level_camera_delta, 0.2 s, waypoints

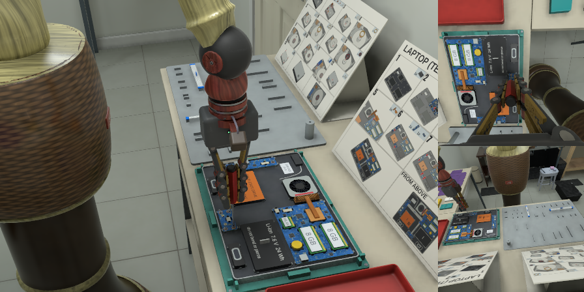R -2 581 699, 1 100 0, -98 1 -22, 16. Camera 1539, -3 56 83, 100 5 0

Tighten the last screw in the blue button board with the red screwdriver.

R500500501500500500484
